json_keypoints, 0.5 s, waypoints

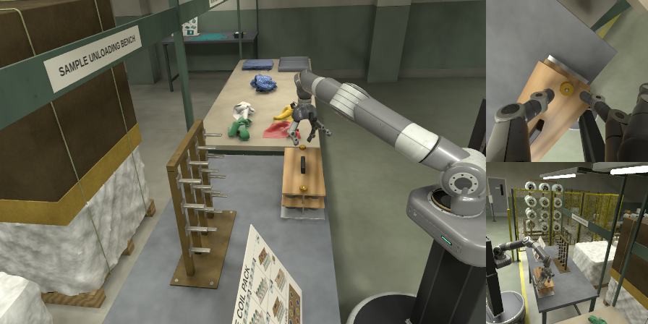R 238 -676 184, 0 0 -100, -99 -10 0, 47, tips 0 -36 176, 30 125 157, 0 34 178, -30 124 157. Base. Camera 895 624 902, -23 -84 -50, -95 29 -5
{"arm": {"points": [237.8, -675.8, 303.5, 271.1, -672.6, 183.5, 204.8, -679.6, 183.5], "thumb": [0.0, -35.9, 176.3], "index": [30.3, 125.0, 156.7], "middle": [0.0, 34.1, 178.3], "ring": [-30.3, 124.5, 157.3]}, "base": [0.0, 0.0, 0.000]}

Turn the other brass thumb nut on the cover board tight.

{"arm": {"points": [238.0, -676.0, 273.7, 271.3, -673.1, 153.7, 205.0, -679.4, 153.7], "thumb": [0.0, -35.7, 176.3], "index": [30.3, 124.2, 156.9], "ring": [-30.3, 123.9, 158.0]}, "base": [-0.1, 0.0, 0.000]}
